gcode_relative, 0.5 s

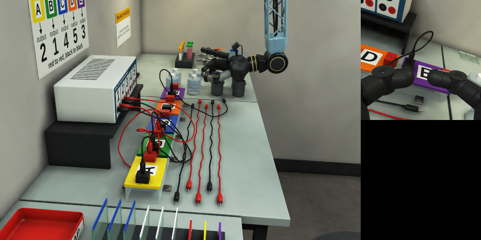R 739 -59 156, 91 36 -21, 41 -88 25, 15, tips 0 -20 158, 30 125 157, 0 18 160, -30 125 157. Base. Camera 214 1235 550, 39 -83 -39, -90 -44 2

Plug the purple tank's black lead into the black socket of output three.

G91 G1 X-29.4 Y-38.7 Z25.4 A-22.8 B16.2 C16.8 S14.9
